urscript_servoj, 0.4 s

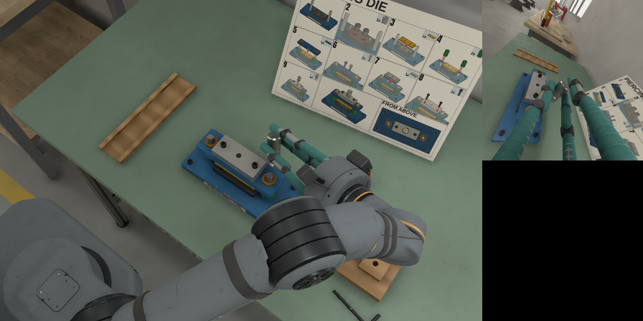R joints 90 -58 55 86 34 105 -72, 501 -110 201, 26 92 -29, 31 20 93, 33. Torso joints 783. Camera 111 -365 970, 36 32 -88, 61 -79 -4
servoj([1.5645, -1.0090, 0.9652, 1.5016, 0.5908, 1.8346, -1.2613])
rq_move(190)
set_torso([0.783])

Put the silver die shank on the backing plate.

servoj([1.5191, -1.0580, 1.1896, 1.3913, 0.4415, 2.1803, -1.7746])
rq_move(255)
